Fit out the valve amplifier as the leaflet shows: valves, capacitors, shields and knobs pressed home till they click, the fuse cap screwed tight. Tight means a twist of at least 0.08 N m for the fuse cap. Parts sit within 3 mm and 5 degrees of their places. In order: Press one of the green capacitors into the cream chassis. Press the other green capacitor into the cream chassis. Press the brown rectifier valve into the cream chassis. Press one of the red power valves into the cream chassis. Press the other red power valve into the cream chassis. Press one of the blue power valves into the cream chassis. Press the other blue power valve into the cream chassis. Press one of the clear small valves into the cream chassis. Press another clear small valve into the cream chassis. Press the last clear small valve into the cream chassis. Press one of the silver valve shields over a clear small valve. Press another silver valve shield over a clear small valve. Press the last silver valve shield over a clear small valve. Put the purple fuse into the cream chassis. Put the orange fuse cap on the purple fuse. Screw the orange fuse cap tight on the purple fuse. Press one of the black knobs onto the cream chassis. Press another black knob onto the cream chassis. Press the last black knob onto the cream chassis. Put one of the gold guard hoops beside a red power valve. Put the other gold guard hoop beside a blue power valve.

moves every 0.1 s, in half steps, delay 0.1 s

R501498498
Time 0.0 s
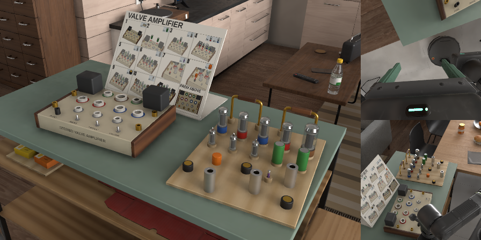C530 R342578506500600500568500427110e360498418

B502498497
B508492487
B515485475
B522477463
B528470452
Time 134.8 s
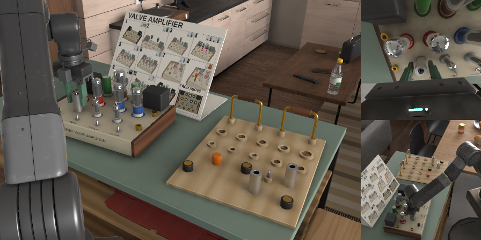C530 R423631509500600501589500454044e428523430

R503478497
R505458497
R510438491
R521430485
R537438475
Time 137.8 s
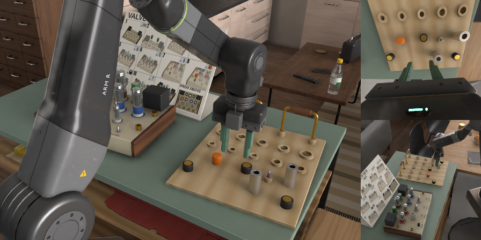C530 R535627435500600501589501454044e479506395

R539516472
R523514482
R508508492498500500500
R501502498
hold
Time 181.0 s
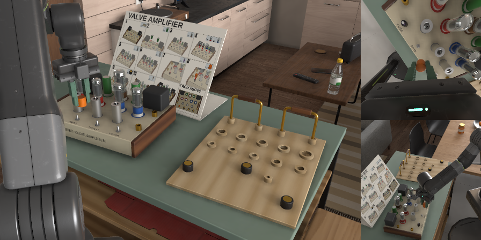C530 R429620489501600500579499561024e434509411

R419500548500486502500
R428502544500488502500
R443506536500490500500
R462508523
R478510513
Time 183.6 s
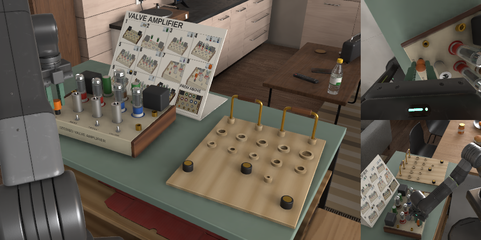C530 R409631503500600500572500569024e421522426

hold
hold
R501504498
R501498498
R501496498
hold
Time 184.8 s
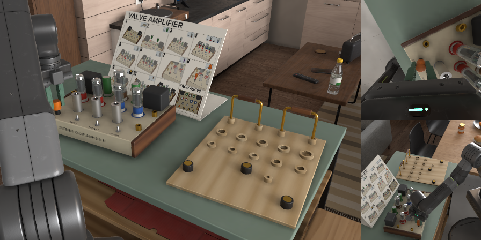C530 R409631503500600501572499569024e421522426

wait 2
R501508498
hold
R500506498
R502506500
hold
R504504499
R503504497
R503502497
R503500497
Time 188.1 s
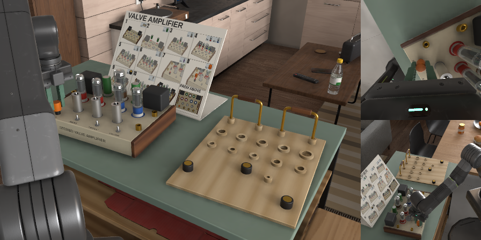C530 R409632503500600501572500569024e421522427

R499506494
R499506496
R497506497
R498506499
hold
R496504501
R499506502
hold
R499504504
R501504504
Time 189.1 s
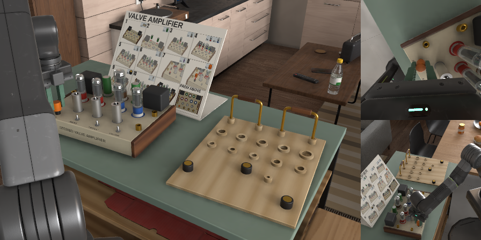C530 R409632503500600500572500569024e421522427

hold
R502500500500500500500
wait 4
R501498498
hold
hold
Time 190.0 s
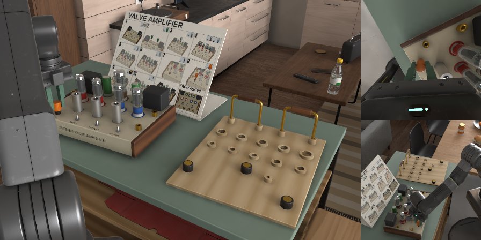C530 R409632503500600500572500569024e421522427

hold
R502498500500500500504
hold
R502498500500504500500
R502498500498528500500
R502500500500558500500
R502500500500582500500
R502500500500598502500
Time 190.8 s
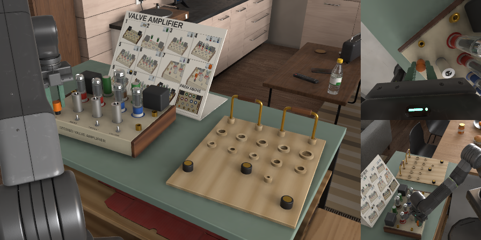C530 R409632503500600500590500544024e421522427

R502500500500604500500
R502500500500606500500
R502500500500606500500
R502500500500604500500
R502500500502604500500
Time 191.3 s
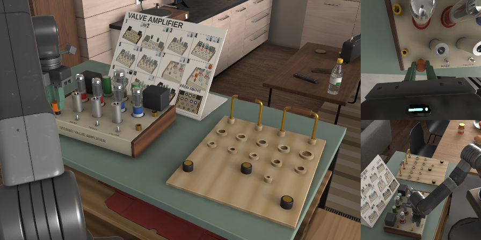C530 R409632503500600499586500449024e421523427

R502500500502606500500
R502500500500606500500
R502500500500606500500
R502500500500604498500
R502500500500604498500
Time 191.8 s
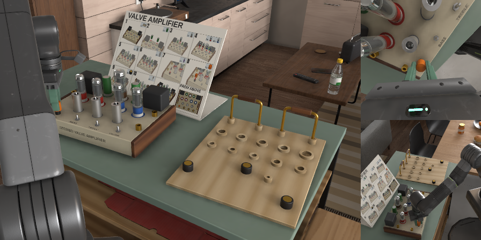C530 R409632503499600500503500400024e421522427

R502500500500606498500
R502500500500604500500
R502500500500584500500
R502500500500562500500
R502500500500534500500
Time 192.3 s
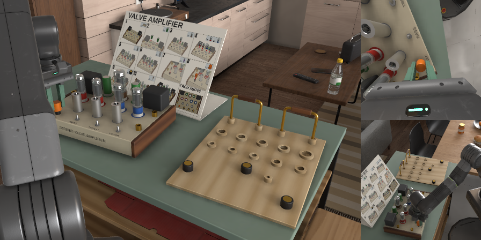C530 R409632503499600500424499434024e421522427

R502500500500512500500
hold
hold
R501498498500500500500
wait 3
R502498500500500500510
hold
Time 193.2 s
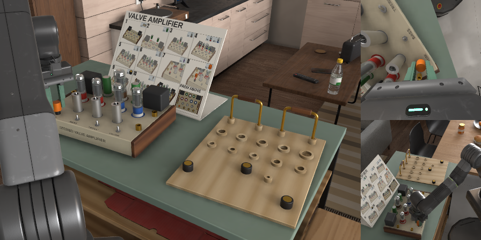C530 R409632503500600500418500443024e421522427

hold
hold
R501500498500498500500
R501500498500474500500
R501500498500444500500
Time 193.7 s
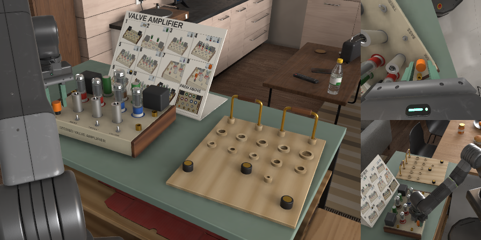C530 R409632503500600500420500441034e421522427

R502498500500418500500
R502498500500400500500
R501498498500394502500
R501500498500392502500
R502498500500390500500
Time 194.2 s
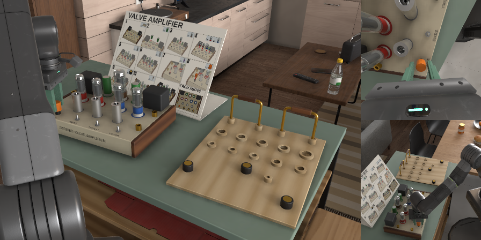C530 R409632503500600500492500400034e421522427

R502498500500390500500
R501498498500390500500
R503498497500392500500
R501498498500392500500
R502500500500390500500
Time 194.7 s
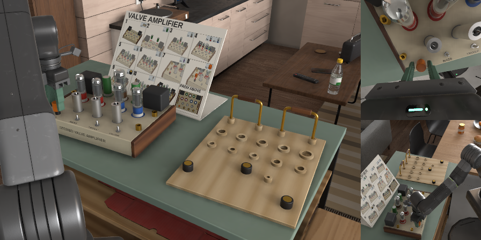C530 R409632503500600500582500443034e421522427

R502500500500390500500
R501498498500392500500
R501498498500392500500
R501498498500390500500
R504500499498390500500
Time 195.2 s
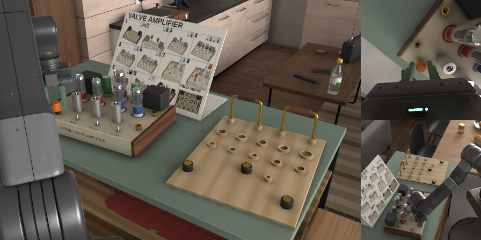C530 R409632503500600500586500552034e421522427

R504498499498390500500
R501498498500390502500
R501498498500392502500
R501498498500392500500
R502500500500390500500
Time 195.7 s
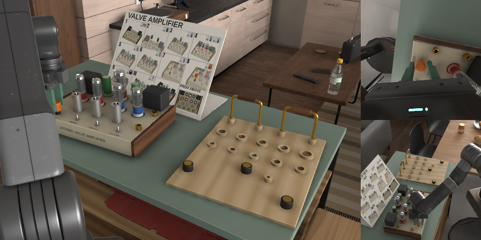C530 R409632503500600500509500600034e421522427

R501500498500390500500
R501498498500392500500
R501498498500392502500
R502498500500390502500
R504498499502406500500
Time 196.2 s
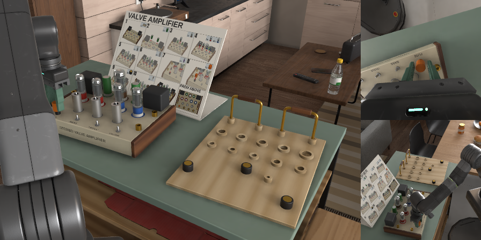C530 R409632503500600499419500558034e421523427

R501498498502430500500
R501498498500460502500
R502500500500484500500
R502500500500498500500
R501498498500500500484
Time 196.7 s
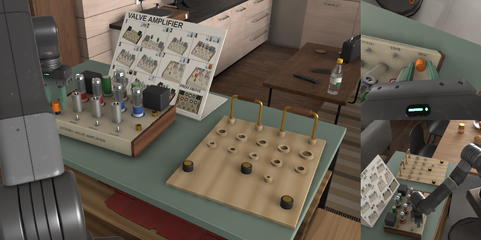C530 R409632503500600500401500516034e421522427

hold
hold
hold
hold
hold
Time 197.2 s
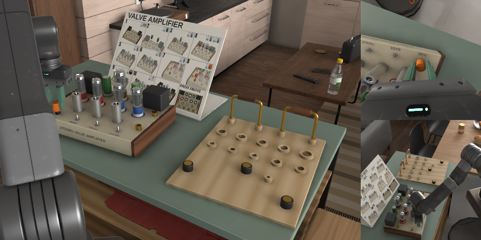C530 R409632503500600500401500517024e421522427

R501500498500502500500
R501500498500524500500
R501500498500554500500
R501500498500582500500
R501500498500600500500
R501500498500606500500
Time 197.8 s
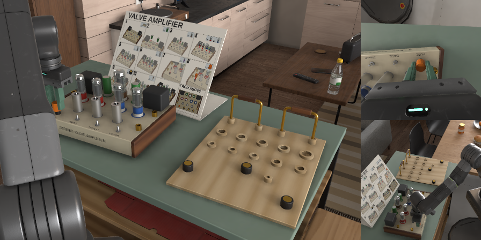C530 R409632503500600500414500552024e421522427

R502500500500608500500
R500500500500610500500
R500498500500610500500
R500498500500610500500
R500498500500610500500
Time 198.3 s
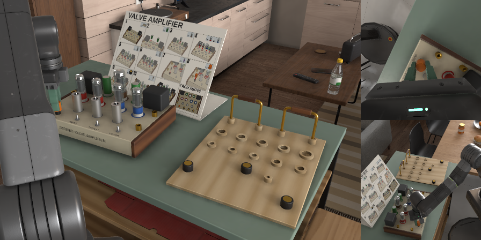C530 R409632503500600500500500600024e421522427

R500498500500608500500
R500498500500608500500
R500498500500610500500
R500498500500610500500
R500498500500610500500
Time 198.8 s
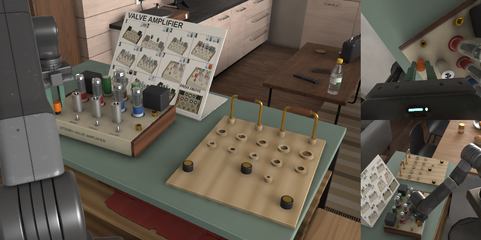C530 R409632503500600500591500541024e421522427

R502498500500608500500
R502498500500608500500
R502498500500610500500
R502498500500610500500
R502498500500610498500
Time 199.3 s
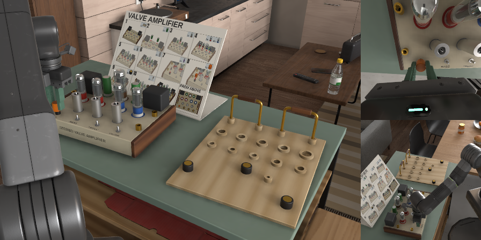C530 R409632503499600500587501451024e421522427

R502498500500610498500
R502498500500608500500
R502498500500608500500
R502498500500610500500
R502498500500610500500
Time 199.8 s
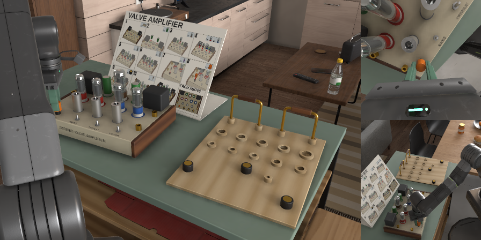C530 R409632503500600500491500400024e421522427

R502498500500608500500
R502498500500592500500
R502498500500570500500
R502498500500542500500
R502498500500516500500
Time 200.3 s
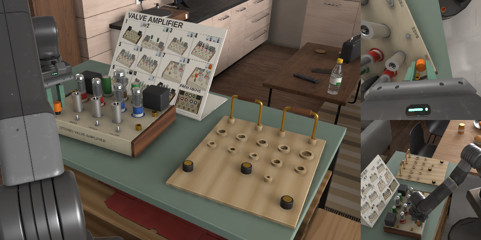C530 R409632503500600500423500437024e421522427

hold
hold
R502498500500500500510
hold
hold
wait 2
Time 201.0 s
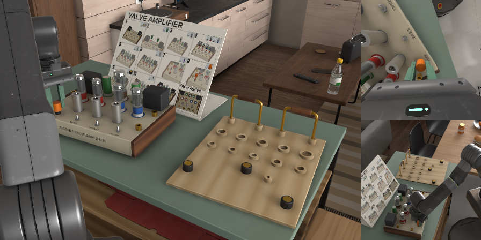C530 R409632503500600500418500443025e421522427

hold
R501498498500488500500
R501498498500460500500
R501498498500432500500
R501498498500408500500
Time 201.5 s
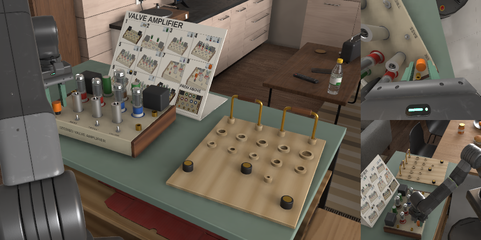C530 R409632503500600500427500432034e421522427

R501498498500396500500
R501500498500392500500
R503500497498390500500
R503498497498390500500
R502498500500390502500
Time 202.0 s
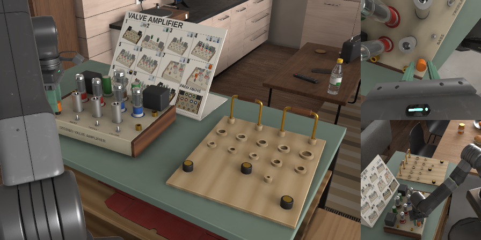C530 R409632503500600500514500401034e421522427

R502498500500390502500
R501498498500392500500
R501498498500392500500
R501498498500390500500
R502500500500390500500
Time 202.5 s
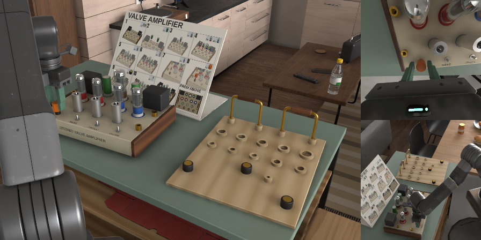C530 R409632503500600500592500462034e421522427

R502500500500392500500
R501498498500392500500
R501498498500390500500
R501498498500390500500
R504500499500390500500
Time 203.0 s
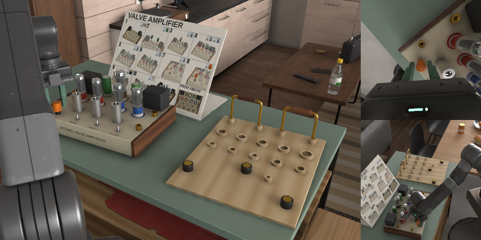C530 R409632503500600500580500561034e421522427

R504498499500392500500
R501498498500392500500
R501498498500390500500
R501498498500390500500
R502498500500392500500
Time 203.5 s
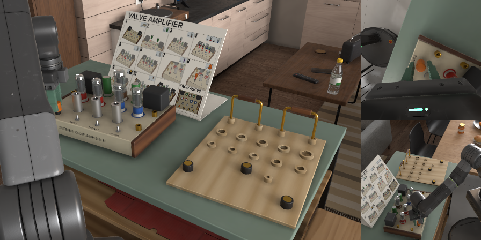C530 R409632503500600500488500599034e421522427

R502500500500392502500
R501500498500390502500
R501498498500396500500
R501498498500418500500
R502498500500444500500
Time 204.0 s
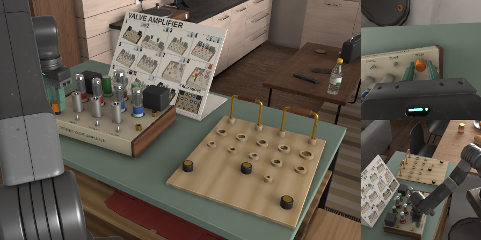C530 R409632503500600500409500541034e421522427

R504498499500472500500
hold
hold
R501498498500502500484
hold
